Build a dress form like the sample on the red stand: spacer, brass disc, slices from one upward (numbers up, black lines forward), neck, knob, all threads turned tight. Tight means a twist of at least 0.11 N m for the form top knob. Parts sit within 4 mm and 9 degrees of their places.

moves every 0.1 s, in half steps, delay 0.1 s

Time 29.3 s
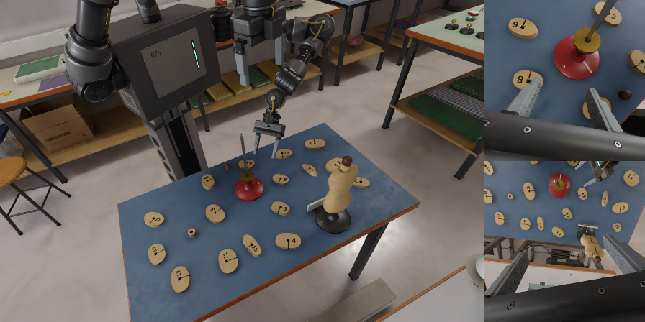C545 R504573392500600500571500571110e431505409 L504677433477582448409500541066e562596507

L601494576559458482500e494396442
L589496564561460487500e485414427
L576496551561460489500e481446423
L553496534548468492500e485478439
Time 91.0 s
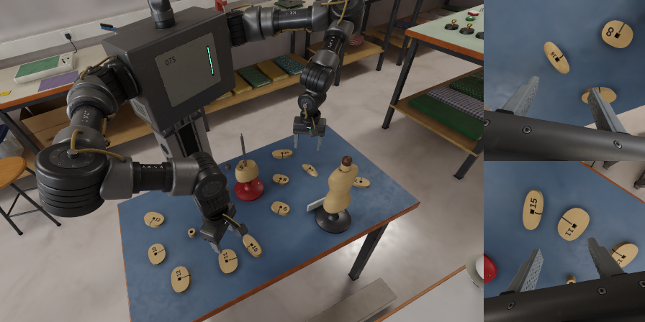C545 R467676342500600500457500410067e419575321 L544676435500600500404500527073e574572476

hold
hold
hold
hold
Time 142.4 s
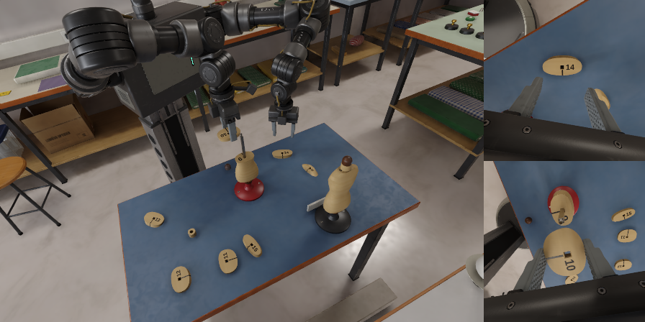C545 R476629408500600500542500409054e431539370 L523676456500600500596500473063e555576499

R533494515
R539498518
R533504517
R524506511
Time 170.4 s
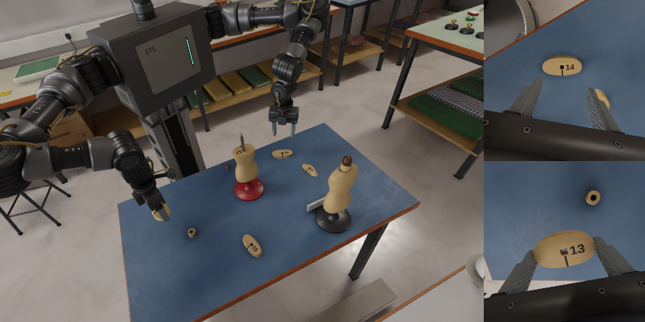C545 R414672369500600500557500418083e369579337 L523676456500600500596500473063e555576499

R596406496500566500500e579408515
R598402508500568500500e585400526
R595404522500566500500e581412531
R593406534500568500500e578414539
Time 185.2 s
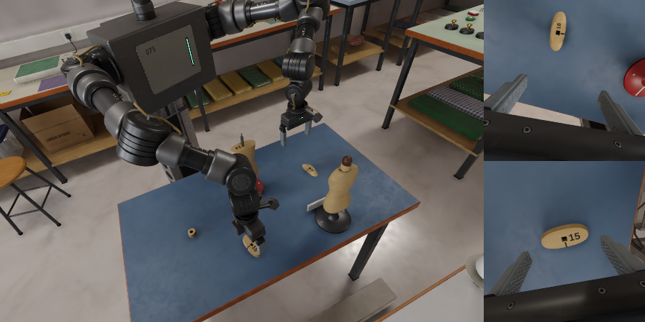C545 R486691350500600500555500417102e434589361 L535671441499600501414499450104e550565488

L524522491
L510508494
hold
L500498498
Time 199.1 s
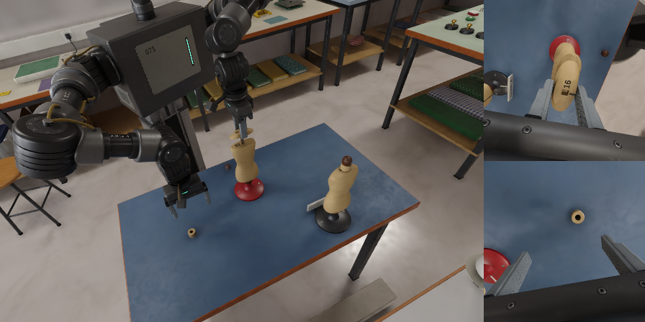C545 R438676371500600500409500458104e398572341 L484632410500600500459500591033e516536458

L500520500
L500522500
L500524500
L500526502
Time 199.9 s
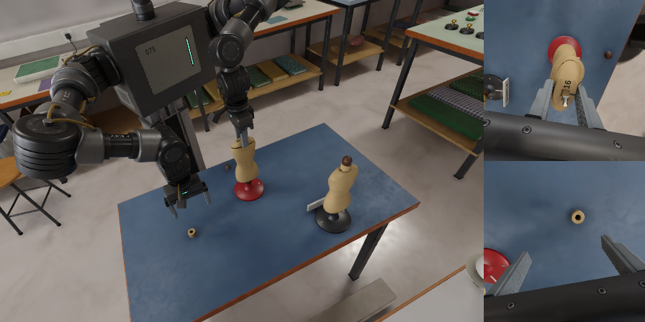C545 R439676371500600500409500458104e398572341 L484641410500600500459500591033e517542455

hold
hold
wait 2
R496506494500500500460 L502490502
R491514488500500500460 L504478508
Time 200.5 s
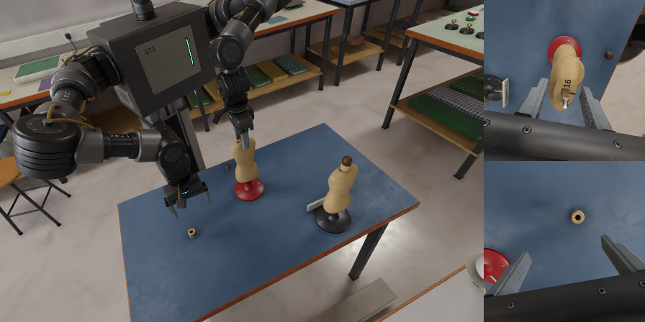C545 R438676371500600500409500458104e398572341 L484641410500600500459500591048e517543455

R483530477500500500460 L513464527
R475542469e464538488 L526464549500498500500
R475550469500500500460e460554488 L541486578500492500500e551478564
R481548475500500500469 L552516598500484502500e565498571
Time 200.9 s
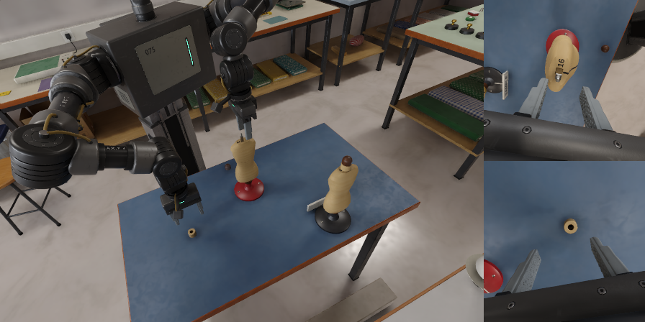C545 R435683366500600500409500458067e394577339 L488635417501600500458500591048e520538460

R491538486 L556538604500470502500
R496526496 L558552605502456500500
R500512500 L556558602502450500500
L554562602502448500500
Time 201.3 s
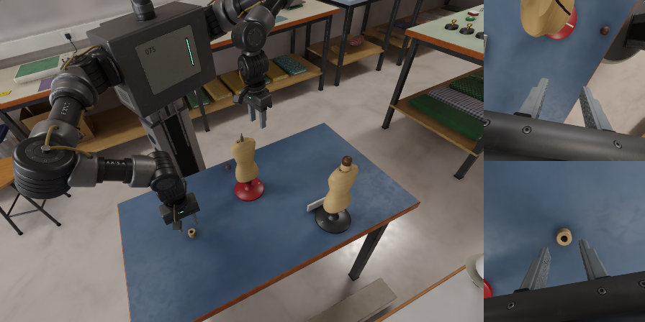C545 R433690364500600500409500458043e390584339 L500643438500600500438500578048e534541475

L550560596500448500500e557546573
L548558592500446500500e549542574
L541552580500446500500
L533542563500450500500
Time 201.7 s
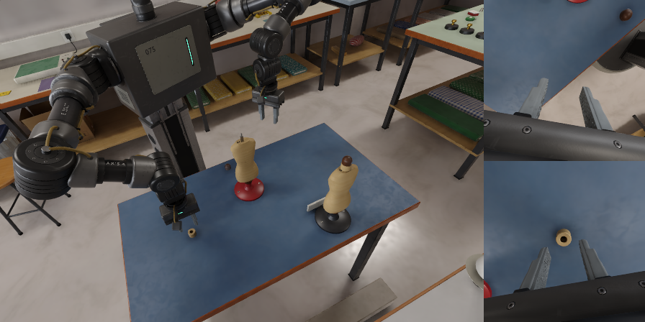C545 R432690364500600500409500458043e390585339 L510655457500600500413500550048e547550489

L520530543502462498500
L513518525502476498500
L506508510500490500500
L502500502500496500500
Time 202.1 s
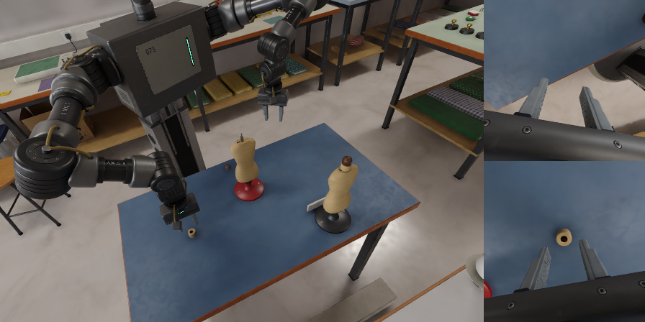C545 R433690364500600500409500458043e390585339 L514661465500600500404500529048e552557498

hold
hold
L500500500
R500510500
R502530500
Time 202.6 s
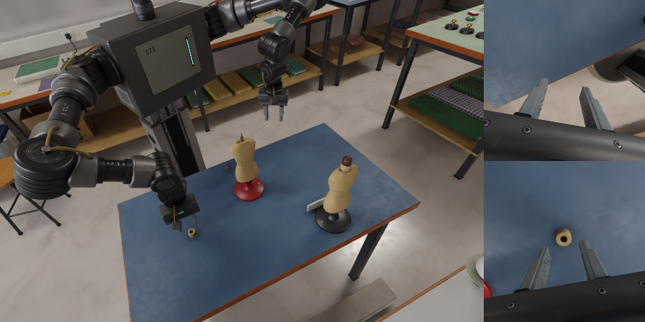C545 R433690364500600500409500458043e390585339 L514661465500600500404500527048e552557499

R502546500
R502550500
R500542500
R498532500
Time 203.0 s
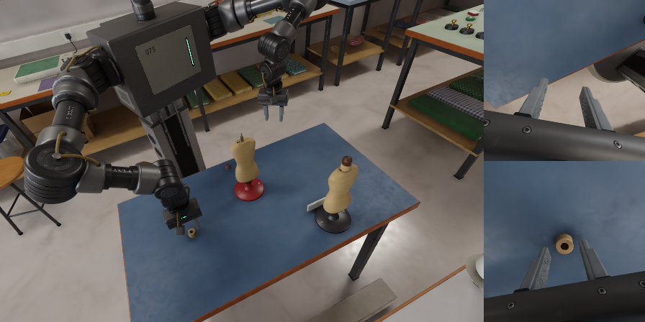C545 R433698364500600500409500458043e391590339 L514661465500600500404500527048e552557499

R498520500
R500508500
hold
hold
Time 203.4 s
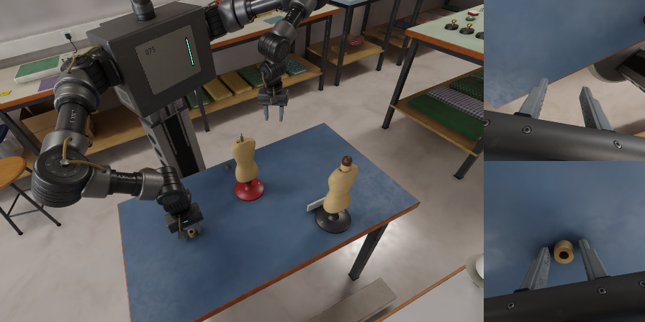C545 R433702364500600500409500458043e392594340 L514661465500600500404500527048e552557499

hold
R500500500500502500475
hold
hold
hold
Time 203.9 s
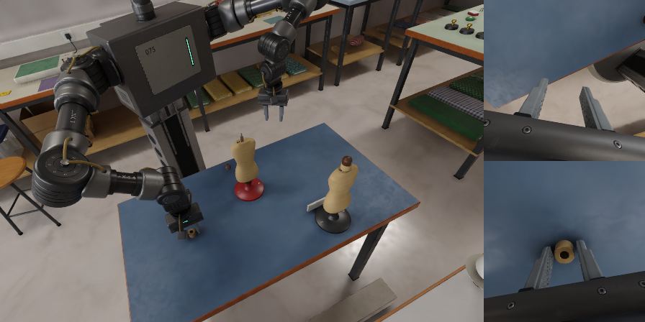C545 R433702364500600500409500459028e392594340 L514661465500600500404500527048e552557499

hold
hold
R500494500500500500492
R500482502
R504462504
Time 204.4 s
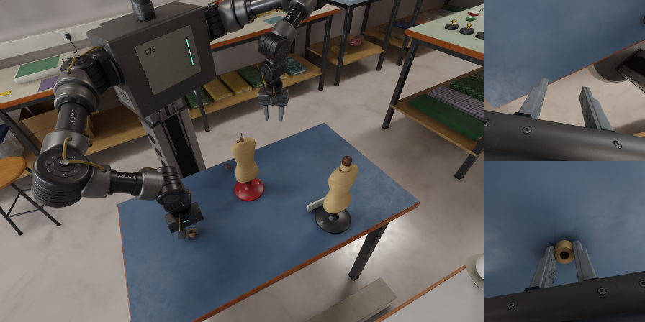C545 R433702364500600500409500459026e392594340 L514661465500600500404500527048e552557499

R508436506
R517414515e510436496
R527396525
R537388536
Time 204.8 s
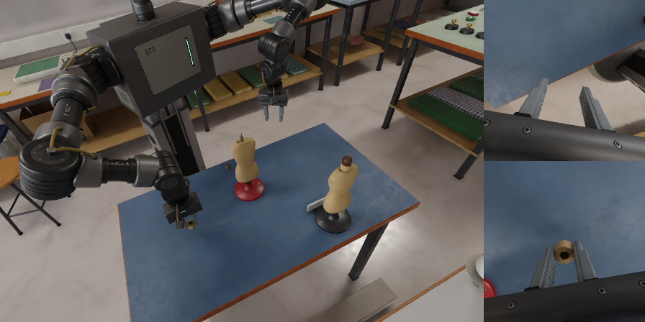C545 R435688366500600500409500459026e392586339 L514661465500600500404500527048e552557499

R544386542
R548392546
R552396550e555420528
R556400552e557422534
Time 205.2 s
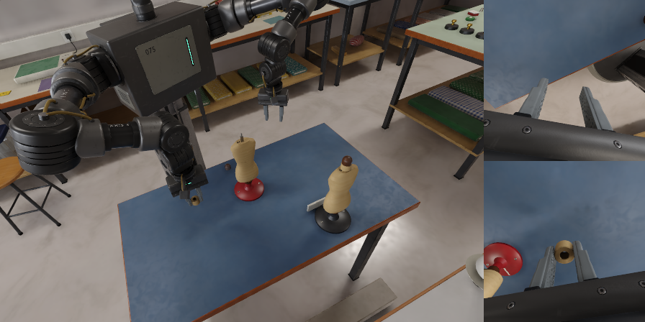C545 R444665374500600500409500459026e399570341 L514661465500600500404500527048e552557498

R560402557e556420540
R562406559
R565408561
R567412565e558432559
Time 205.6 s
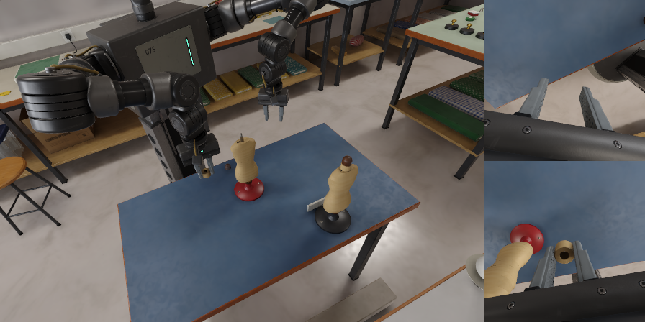C545 R457645385500600500409500459026e411554349 L514661465500600500404500527048e552557498

R569418567e555418572
R573426569e557430576
R577438571e559452577
R575458569
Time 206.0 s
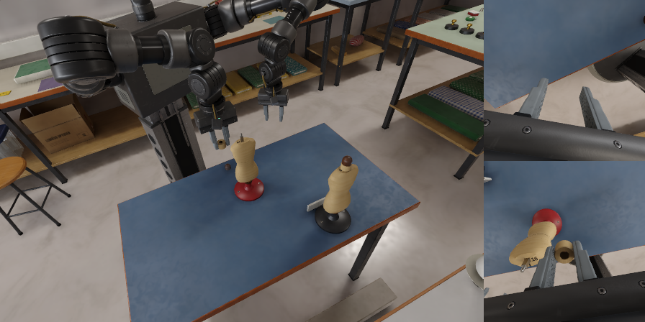C545 R471629399500600500409500459026e423539363 L514661465500600500404500527048e552557498

R564488559
R544508542
R527516525
R512512511
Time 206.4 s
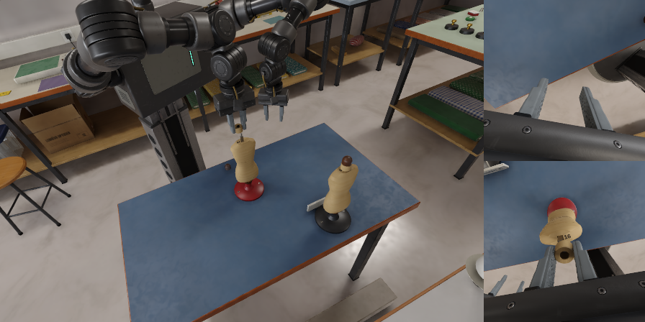C545 R483627410499600500409499459026e435537375 L515661465500600500404500527048e552557499

R504508504
hold
hold
hold
R500506500
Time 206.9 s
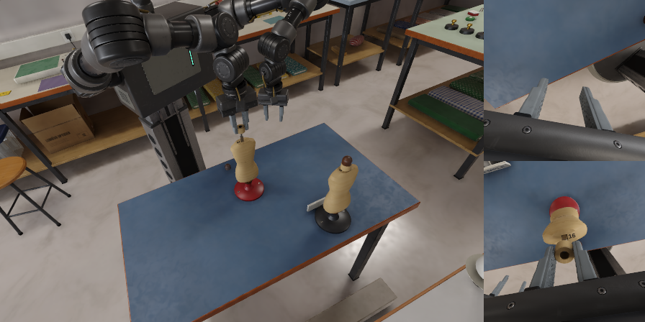C545 R484628411500600500409500459026e437539377 L514661465500600500404500527048e552557499

R500512500500498500500
R500516500
R500516500
R500518500
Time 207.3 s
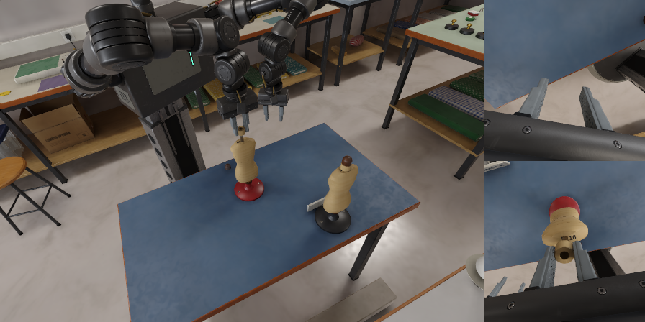C545 R484631411500600500409500458026e437540376 L514661465500600500404500527048e552557499

R500520500
R498522500
R498524498
R500528500
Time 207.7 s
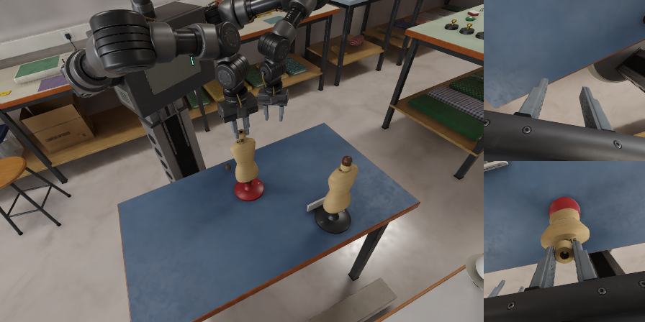C545 R484634411500600500409500458026e438542376 L514661465500600500404500527048e552557499

R502518500500500500515
hold
R500502500
hold
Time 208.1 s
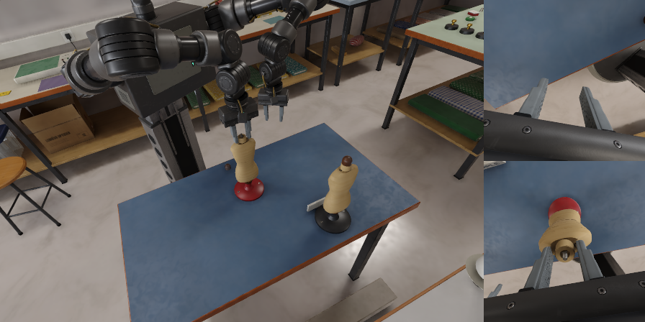C545 R484637411500600500409500458035e439545375 L515661465500600500404500527048e552557499

hold
hold
R498488500 L490502496500490500494
R494476498 L476504491500476500500
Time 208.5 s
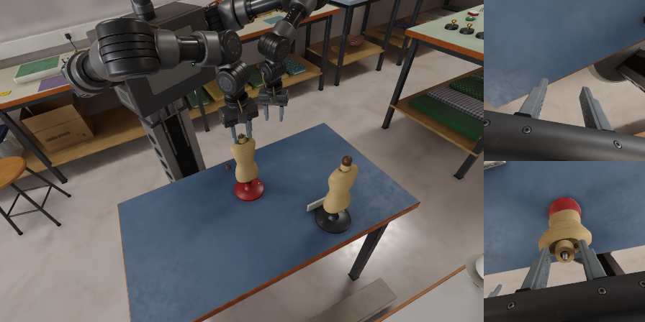C545 R484638410500600500409500458041e439545375 L514661465500600500404500526048e552557499

R483460485 L455508480500454500500
R465454468 L435512471500434500500
R440468447e436470453 L416518460500424500500e455510390
R421490431e423482437 L400524452500422500500
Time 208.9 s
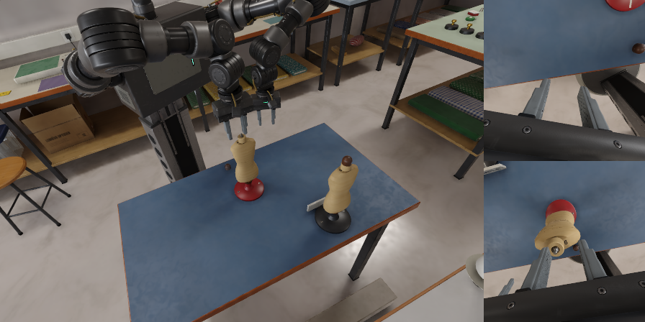C545 R480630407500600500409500458041e434541373 L504663461500600500400500491042e549558488

R411510422e417500430 L394528449500422500500
R411522422e415512430 L392532451500420500500
R415530426e417520434 L398536456500420500500
R415534428e417526438 L400542456500420500500
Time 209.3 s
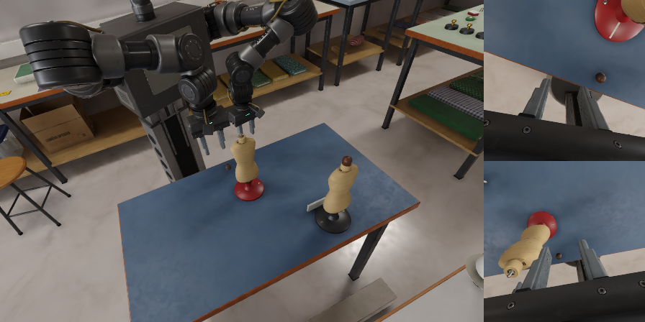C545 R462632391501600500409501458041e418540360 L483669451500600500420500440042e534563463

R419538430e416530444 L408552458500422500500
R421538433e416532452 L418562462498426500500
R432534441e426528463 L439564473498442500500
R448526454e441522473 L463558484500462500500e473574481
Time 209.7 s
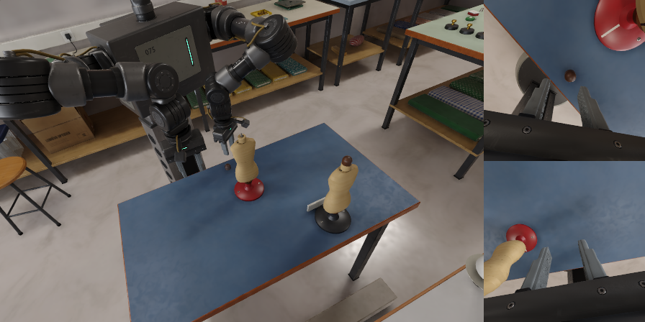C545 R445640377500600500409500458041e400546348 L465681443500600500462500408042e516574445

R467518471 L484544493500482500500e496566498
R481512483 L496530500e508552506
R492504494 L502514500e506522504
hold
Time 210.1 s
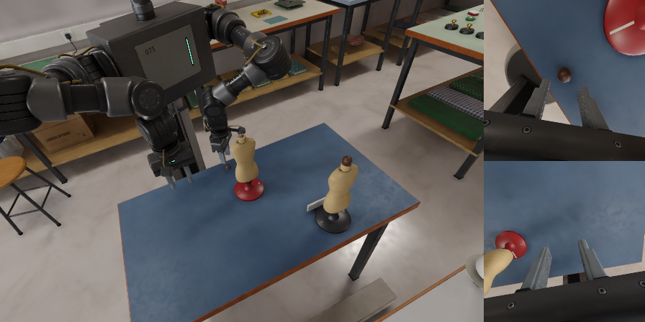C545 R439643372500600500409500458041e390549344 L461689442500600501473501404042e513587443

hold
L498500502
hold
L500512502
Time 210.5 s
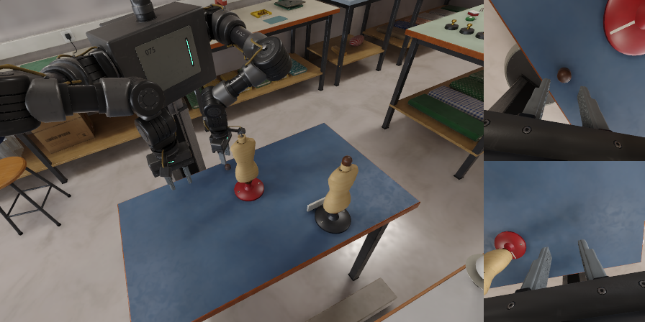C545 R438643371500600500409500458041e390549344 L461689442500600500473500404042e513588443

L500532500
L500548500
L500552500e509564516
L502546500e511564520
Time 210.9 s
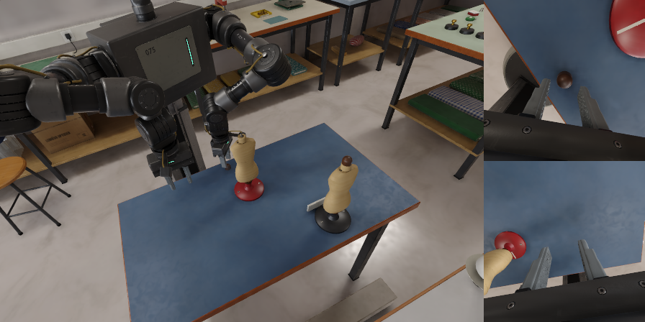C545 R438643371500600500409500458041e390549344 L461696442500600500473500404042e513593444

L500534500
L500520500
hold
L500502500
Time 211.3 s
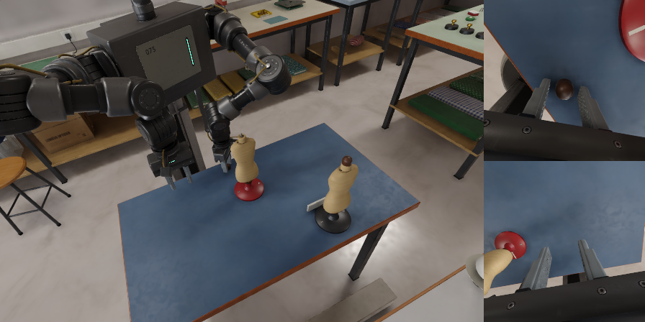C545 R439643372500600500409500458041e390549344 L461702442500600500473500404042e514602446

hold
hold
L500500500500500500476
hold
hold
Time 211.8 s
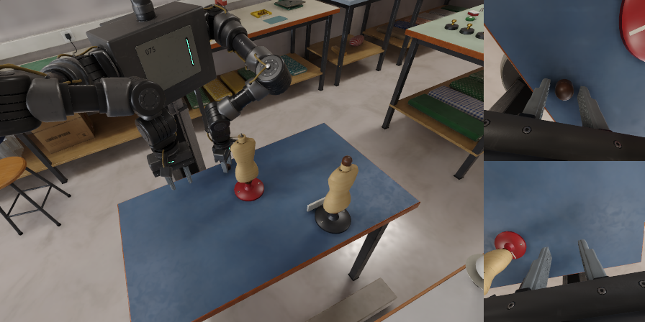C545 R439643372500600500409500458041e390549344 L461702442500600500473500404040e514602446

hold
L500498500
L500486500500500500491
L502472500500498500500
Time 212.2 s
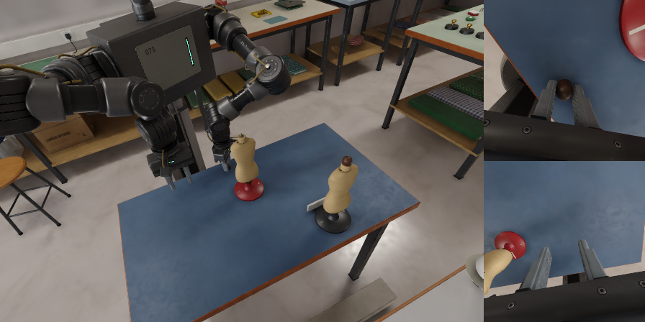C545 R438643372500600500409500458041e390549344 L461702442500600500473500404025e514602446

L502446498500490500500
L504420496500478502500
L512392493500458500500
L519376487500440500500e520390503
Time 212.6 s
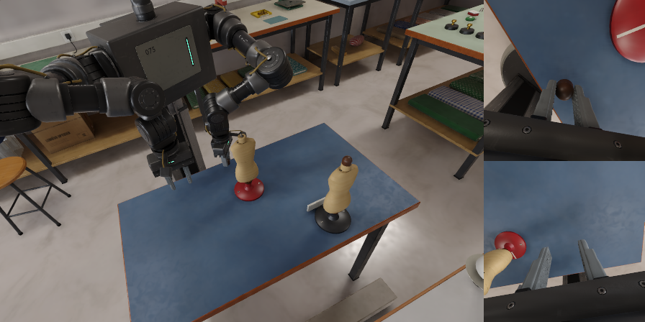C545 R438643371500600500409500458041e390549344 L462692441500600500480500402025e515594446

L523368483500430500500e521380513
L527370479502430500500e519376523
L531368475502428500500e519358535
L535370473502426500500e514362545
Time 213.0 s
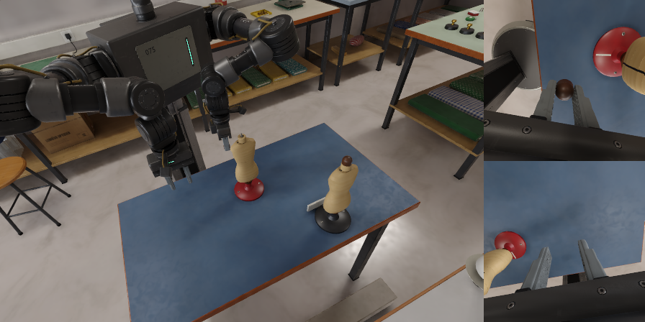C545 R438643371500600500409500458041e390549344 L466666438500600499525499403025e520571448

L537374470500428500500e518384555
L544378466500428502500e518408559
R500500500 L552384460500428502500e516420559
L558398454502430500500e506424552
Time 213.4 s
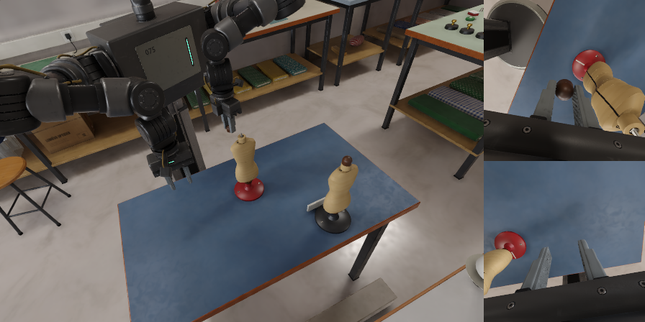C545 R438643372500600500409500458041e390549344 L474640432500600500569500428025e523547458

L560436455500446500500e496442538
L556474456500466500500e499474518
L539502468500484500500
L525514481
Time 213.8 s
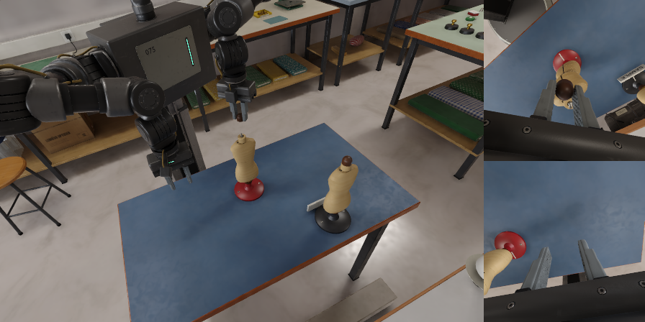C545 R438643372500600500409500458041e390549344 L485626423500600500591500459025e524535466

L510514492
hold
hold
hold
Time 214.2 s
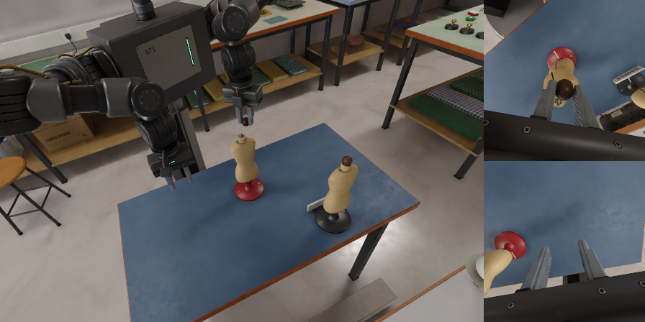C545 R439643371500600500409500458041e390549344 L488628420500600500592500461025e525537465

hold
L496496490
L491494478
L484494463
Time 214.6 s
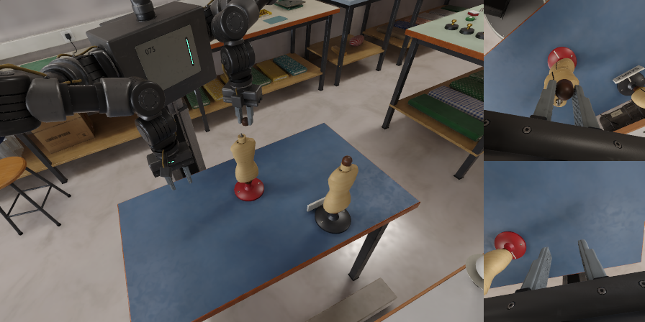C545 R439643371500600500409500458041e390549344 L488628420500600500592500461025e524537465

L480498459
L483502465
L489506476
L497510488
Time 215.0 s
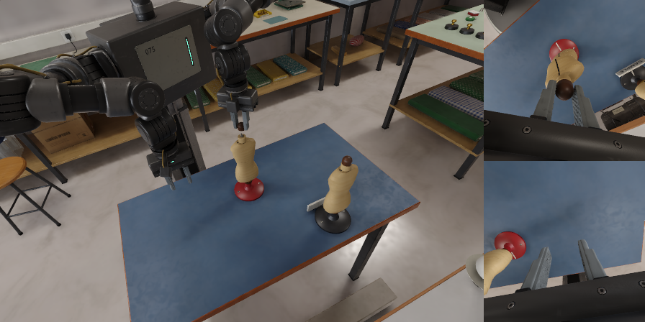C545 R438643371500600500409500458041e390549344 L485627413500600500592500461025e519538460

L500512498
L500512502
L500510502
L500508500
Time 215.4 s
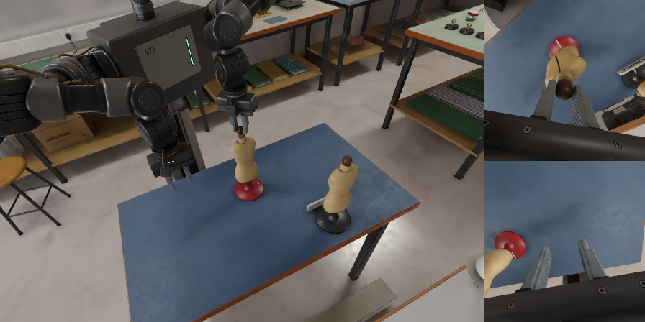C545 R438643371500600500409500458041e390549344 L484629411500600500592500461025e519539458

L500508500
hold
hold
hold
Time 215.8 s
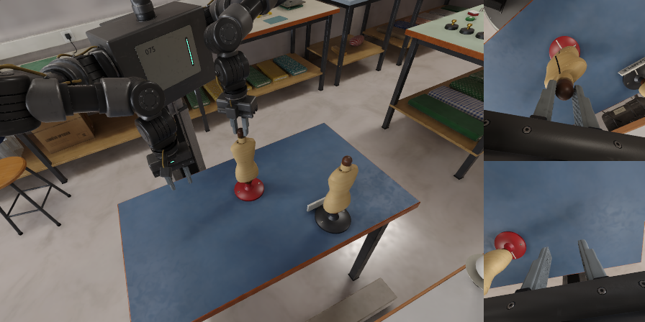C545 R438643371500600500409500458041e390549344 L484631411500600500592500461025e519541458

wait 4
L498498502
hold
hold
hold
L500500502500524500500
L500502502500564500500
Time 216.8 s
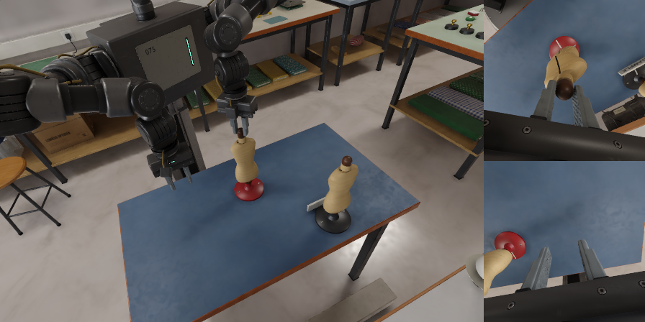C545 R438643371500600500409500458041e390549344 L484631411500600500592500460025e519540458

L498504502500594500500
L498504502500606500500
L498502502500608500500
L498502502500608500500
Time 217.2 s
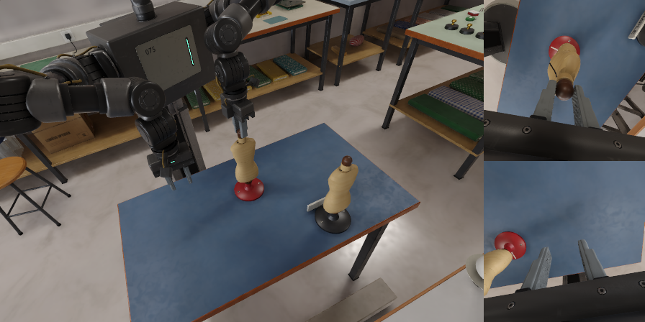C545 R439643371500600500409500458041e390549344 L484632411500600500549500413025e518539458

L498502502500608500500
L498502502500608500500
L498502502500608500500
L498502502500608500500
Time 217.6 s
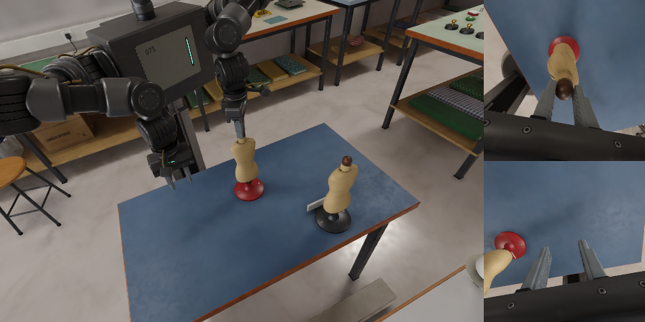C545 R438643371500600500409500458041e390549344 L484632411500600500475500403025e516536458

L498504502500608500500
L498504502500610500500
L498502502500608500500
L498502502500608500500
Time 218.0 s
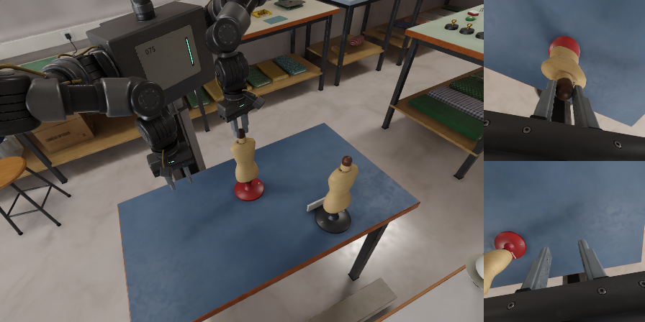C545 R438643371500600500409500458041e390549344 L484632411500600500415500447025e514533458

L498504502502608500500
L498504502502610500500
L498504502500608500500
L498502502500608500500
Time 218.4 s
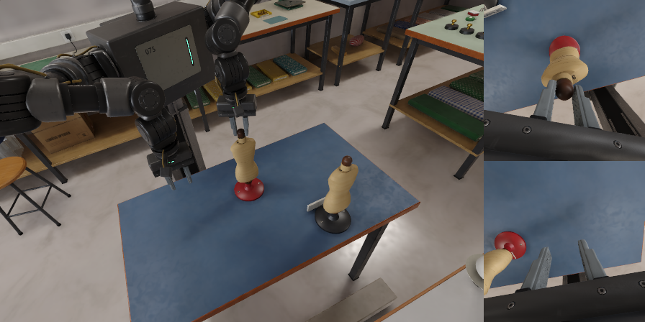C545 R438643371500600500409500458041e390549344 L484632411500600500402500520025e511530459

L498502502500608500500
L498502502502608500500
L498502502502610500500
L498504502500608500500
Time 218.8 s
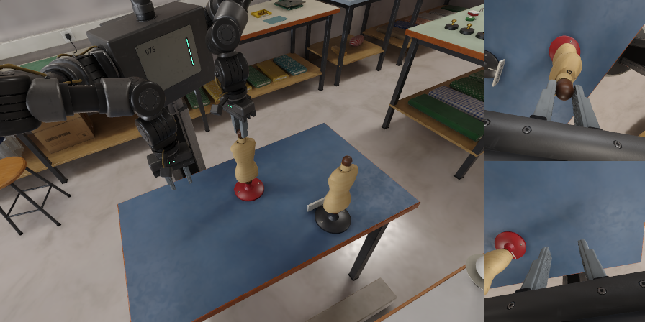C545 R438643371500600500409500458041e390549344 L484632411501600500443500582025e508527459

L498502502500608502500
L498502502502610502500
L498502502502608500500
L498502502500604500500
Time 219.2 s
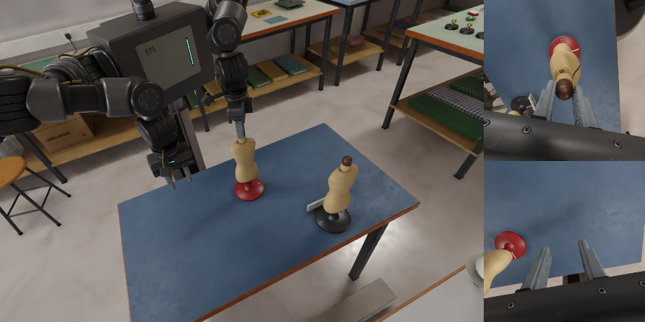C545 R439643371500600500409500458041e390549344 L484632411500600500516500599025e505524459

L498504502500588500500
L498502502500552500500
hold
hold
